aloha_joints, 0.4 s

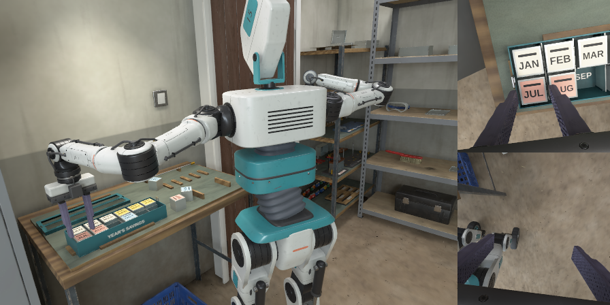R joints 107 84 -84 135 -73 105 -127, 288 -330 219, 0 0 -100, 0 -100 0, 128. L joints 99 133 -97 98 84 -91 -12, 89 669 88, -1 -1 -100, 39 -92 0, 52. Torso joints 405. Base. Camera -864 523 566, 89 -34 -29, -37 -93 -6
[1.722, 2.321, -1.690, 1.703, 1.469, -1.584, -0.207, 0.41, 1.867, 1.473, -1.472, 2.348, -1.266, 1.827, -2.225, 1.00, 0.405, 0.000, 0.000, 0.000]

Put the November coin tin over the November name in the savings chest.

[1.726, 2.313, -1.665, 1.963, 1.485, -1.628, -0.036, 0.44, 1.865, 1.473, -1.474, 2.349, -1.269, 1.824, -2.225, 1.00, 0.406, 0.000, 0.000, 0.000]
